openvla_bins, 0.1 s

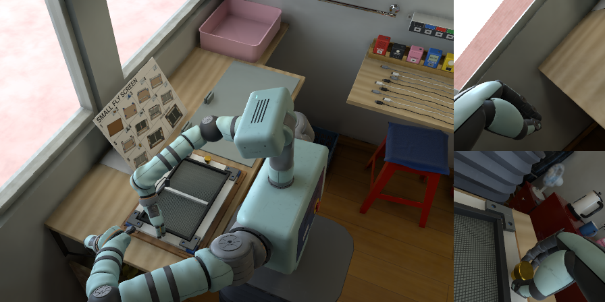R -233 276 1525, 0 67 74, 33 70 -63, 25, tips 13 21 104, 18 59 106, 3 58 106. L -412 323 1394, -8 63 77, 90 37 -21, 0, tips 12 -35 104, 18 -42 105, 4 -41 105. Base. Camera 1384, 0 -66 -75

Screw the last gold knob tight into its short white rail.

128 128 128 129 123 124 27 128 132 127 128 126 127 128 127 127 128 128 128 128 128 128 0 128 128 128 128 128 128 128 128 128 128 128 128
